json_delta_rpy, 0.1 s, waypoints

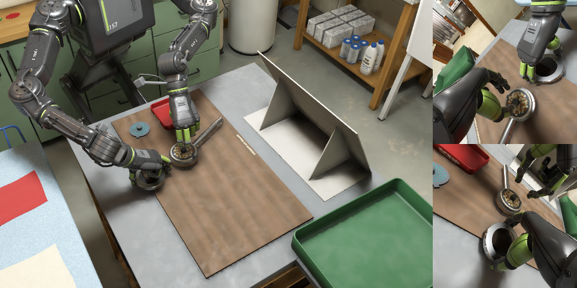R 563 -305 31, -1 -1 -100, 28 96 -1, 85, tips 16 -3 124, 24 97 125, 6 98 125, -10 43 56, -22 42 51. L 573 -178 104, 0 0 -100, -88 47 0, 33, tips 15 -23 124, 24 -70 126, 6 -71 125, -10 -40 66, -22 -39 60. Base. Camera 1243 -719 1001, -47 49 -73, 72 69 0

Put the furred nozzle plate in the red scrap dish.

{"right": {"position": {"x": 0.6, "y": -0.9, "z": 0.1}, "grip": 0.74, "thumb": {"thumb_x": 0.0, "thumb_y": 21.4, "thumb_z": 1.0}, "index": {"index_x": -1.1, "index_y": -11.1, "index_z": 2.0}, "middle": {"middle_x": 0.0, "middle_y": -11.0, "middle_z": 0.0}, "ring": {"ring_x": -0.4, "ring_y": -0.4, "ring_z": 0.1}, "little": {"little_x": 0.7, "little_y": -1.0, "little_z": 0.7}}, "left": {"position": {"x": 0.1, "y": 0.0, "z": 0.1}, "thumb": {"thumb_x": -0.1, "thumb_y": 0.7, "thumb_z": 0.1}, "index": {"index_x": -0.1, "index_y": 0.5, "index_z": -0.5}, "middle": {"middle_x": -0.6, "middle_y": 0.2, "middle_z": 0.1}, "ring": {"ring_x": -0.1, "ring_y": 0.9, "ring_z": -1.1}, "little": {"little_x": 0.2, "little_y": 0.0, "little_z": 0.1}}, "base": {"forward": 0.2, "left": 0.1, "turn_left": 0.0}}
